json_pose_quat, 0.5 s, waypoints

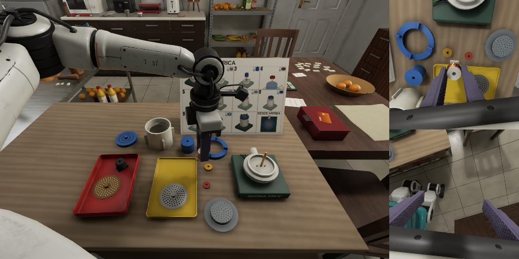R 301 -322 403, 0 0 -100, 0 -100 0, 128. L 476 180 108, -1 0 -100, -78 -62 0, 31. Base. Head 27 41. Camera 146 38 509, 67 34 -66, 45 -89 0
{"right": {"position": [0.301, -0.322, 0.403], "rotation": [0.001, 1.000, 0.000, 0.000], "gripper": 0.128}, "left": {"position": [0.476, 0.180, 0.108], "rotation": [0.001, 0.901, -0.433, -0.003], "gripper": 0.031}, "base": [0.000, 0.000, 0.000], "head": [0.470, 0.714]}

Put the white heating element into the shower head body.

{"right": {"rotation": [0.000, 1.000, 0.000, 0.000]}, "left": {"position": [0.539, 0.027, 0.174], "rotation": [0.001, 0.901, -0.433, 0.000], "gripper": 0.000}}
